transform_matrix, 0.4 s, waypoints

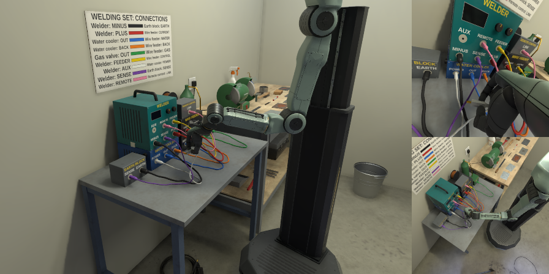R 382 -409 915, 21 -8 -98, -42 -91 -2, 1, tips 20 40 128, 25 67 130, 8 54 75, -14 52 68. Base. Camera 1244 469 1480, -69 -63 -37, -67 74 0
matrix: 0.884 -0.419 0.209 0.382 -0.413 -0.908 -0.075 -0.409 0.221 -0.019 -0.975 0.915; gripper: 0.001; thumb: 0.020 0.040 0.128; index: 0.025 0.067 0.130; middle: 0.008 0.054 0.075; ring: -0.014 0.052 0.068
base: 0.000 0.000 0.000

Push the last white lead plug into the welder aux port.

matrix: 0.614 -0.746 0.259 0.409 -0.740 -0.658 -0.141 -0.429 0.275 -0.105 -0.956 0.969; gripper: 0.000; thumb: 0.025 0.064 0.115; index: 0.030 0.044 0.115
